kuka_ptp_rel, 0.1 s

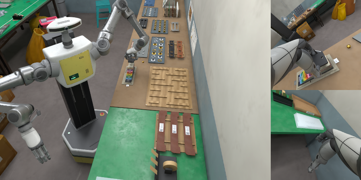R joints 7 96 -10 134 63 -59 55, 517 -428 191, 0 0 -100, 100 0 0, 104, tips 9 -10 133, 25 112 135, 7 113 135, -11 113 131. L joints 59 141 -116 122 -65 76 18, 50 522 110, -3 4 -100, 71 70 1, 29, tips 14 -19 123, 17 -80 124, 7 -48 71, -11 -46 63. Torso joints 657. Base. Camera 1273 -376 1139, -58 45 -68, 62 78 -2

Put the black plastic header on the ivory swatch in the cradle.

R: PTP_REL {A1 -0.07, A2 0.14, A3 0.16, A4 0.01, A5 0.16, A6 0.05, A7 0.00}
L: PTP_REL {A1 -0.76, A2 -0.09, A3 0.30, A4 0.05, A5 0.25, A6 -0.45, A7 -0.28}
L: GRIP(13.6)
L: SET_thumb({thumb_x 0.0, thumb_y -1.0, thumb_z 0.0})
L: SET_index({index_x 0.8, index_y 1.0, index_z 0.0})
L: SET_ring({ring_x 0.0, ring_y -0.1, ring_z -1.0})
SET_torso({t1 -0.8})
